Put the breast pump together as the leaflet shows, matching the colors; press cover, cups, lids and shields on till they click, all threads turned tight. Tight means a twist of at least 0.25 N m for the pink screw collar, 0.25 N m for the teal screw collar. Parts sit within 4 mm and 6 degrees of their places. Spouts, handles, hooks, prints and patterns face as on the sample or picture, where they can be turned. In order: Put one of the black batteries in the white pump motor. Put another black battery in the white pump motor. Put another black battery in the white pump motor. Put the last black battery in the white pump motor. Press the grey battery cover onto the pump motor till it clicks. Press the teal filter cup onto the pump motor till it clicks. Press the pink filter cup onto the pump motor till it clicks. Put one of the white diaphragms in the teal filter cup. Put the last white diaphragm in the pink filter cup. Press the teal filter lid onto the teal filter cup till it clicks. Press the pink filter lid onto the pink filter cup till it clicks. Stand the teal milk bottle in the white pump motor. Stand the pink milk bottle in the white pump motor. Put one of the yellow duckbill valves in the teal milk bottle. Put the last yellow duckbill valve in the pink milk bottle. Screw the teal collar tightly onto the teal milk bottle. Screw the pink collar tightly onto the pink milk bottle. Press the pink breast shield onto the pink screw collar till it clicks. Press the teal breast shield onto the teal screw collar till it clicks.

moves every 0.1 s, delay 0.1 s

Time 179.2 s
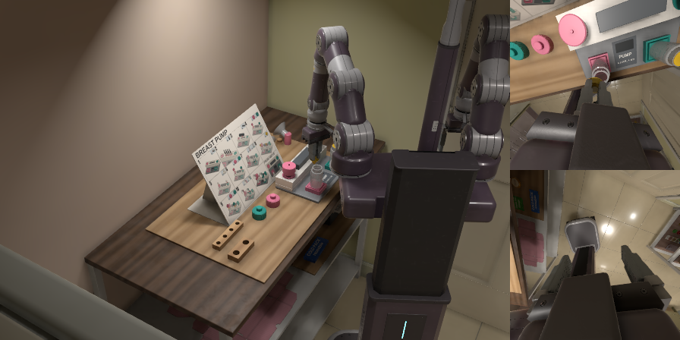C536 R673784665500600500600500493094e670663635 L557811693500600498586501551013e561687673

L506505503
hold
hold
hold
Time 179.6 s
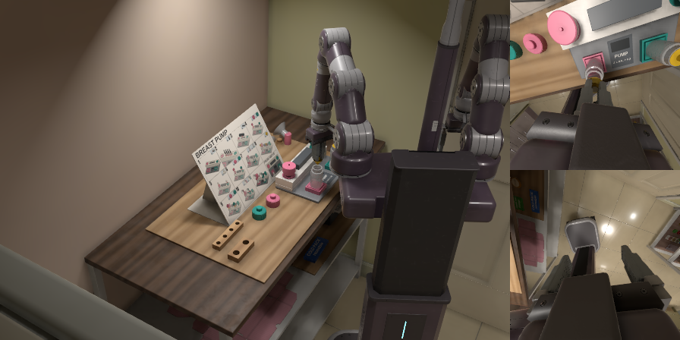C536 R673784665500600500600500493094e670663635 L558812694500600498586501551013e562688674

hold
hold
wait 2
L500501498
L500503497501500499500
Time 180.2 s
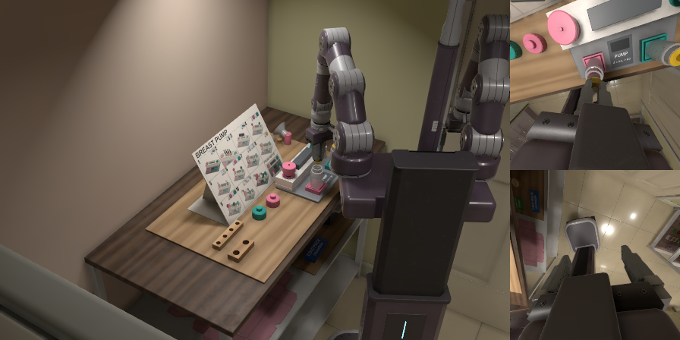C536 R673784665500600500600500493094e670663635 L558813694500600498586501551013e562688674

L499504497
L499504498501500500500
L500504499501500500500
L501505498
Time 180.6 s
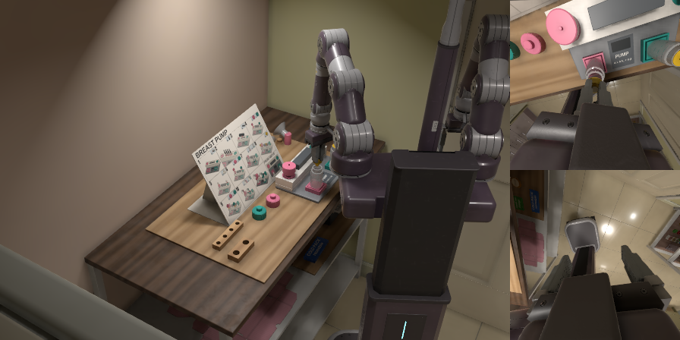C536 R673784665500600500600500493094e670663635 L558815693501600500586499551013e561690675

L500505498
L500505499
L500505499
L500505499
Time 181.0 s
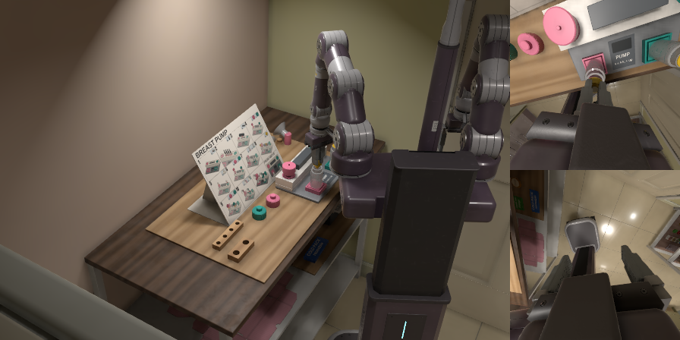C536 R673784665500600500600500493094e670663635 L558818693501600500586499551013e561692677

L500504499
L501504499
L501505499
L500505499
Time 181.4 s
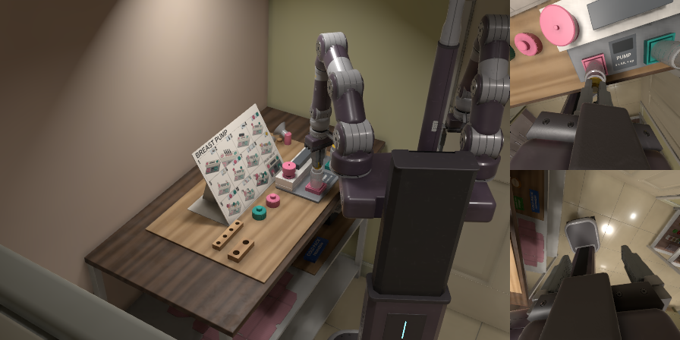C536 R673784665500600500600500493094e670663635 L558820693501600500586499551013e560694678

L500503499
hold
hold
L500499499
hold
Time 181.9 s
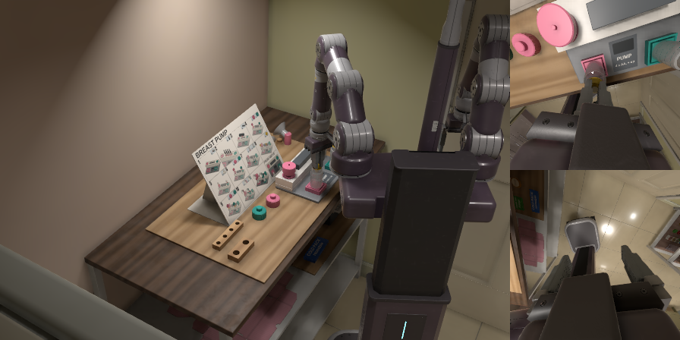C536 R673784665500600500600500493094e670663636 L558821693501600500586499551013e560695678

hold
hold
L500499499500500500510
hold
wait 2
